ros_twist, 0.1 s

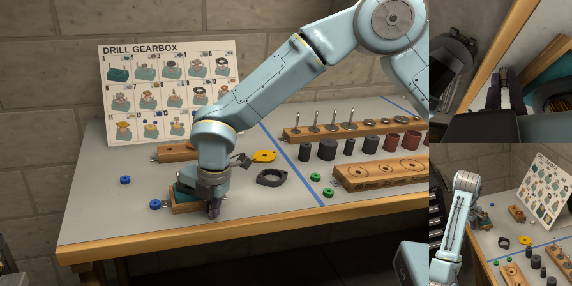R 597 -47 26, 0 0 -100, 91 -41 0, 11. Base. Camera 505 486 506, 15 -85 -50, -98 -18 1

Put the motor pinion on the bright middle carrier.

twist: {linear: {x: 0.008, y: -0.008, z: 0.113}, angular: {x: 0.00, y: 0.00, z: 0.00}}
gripper: {position: 0.000}
cmd_vel: {linear: {x: 0.000, y: 0.000}, angular: {z: 0.00}}
